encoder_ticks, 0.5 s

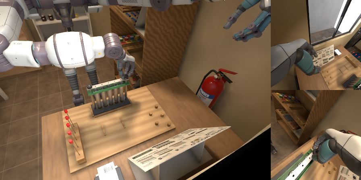R joints 89 13 -89 96 98 -62 -34, 509 228 254, 3 -8 -100, -38 92 -8, 19, tips 21 37 153, 34 74 155, 8 78 154. L joints 101 37 -19 27 59 -106 -12, 808 542 597, -26 -47 -85, -96 21 18, 42, tips 22 -27 153, 30 -89 155, 6 -89 154. Torso joints 561. Base. Camera 1145 -17 807, -63 32 -71, 41 91 4
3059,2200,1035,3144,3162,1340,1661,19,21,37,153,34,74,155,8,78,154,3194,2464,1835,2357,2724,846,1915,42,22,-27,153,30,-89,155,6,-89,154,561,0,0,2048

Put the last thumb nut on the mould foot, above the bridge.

3059,2200,1035,3144,3162,1341,1661,21,21,36,153,34,76,155,9,79,154,3195,2463,1834,2356,2724,846,1915,42,22,-26,153,30,-89,155,6,-90,155,561,0,0,2048
